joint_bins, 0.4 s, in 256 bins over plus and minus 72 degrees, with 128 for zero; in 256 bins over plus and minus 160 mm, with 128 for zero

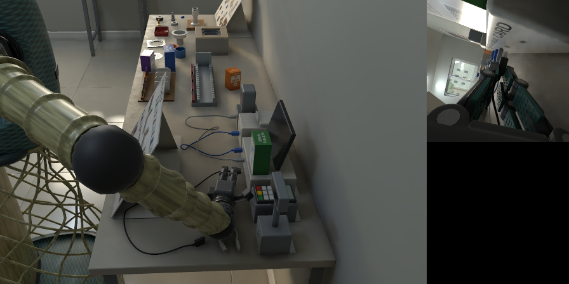R joints 99 59 30 101 50 -52 -72, 682 -282 41, 38 92 -8, 0 -8 -100, 10. Torso joints 729. Base. Camera 393 -1217 853, 20 79 -58, 97 -24 1

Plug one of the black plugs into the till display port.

128 127 129 126 128 127 129 14 128 128 128 128
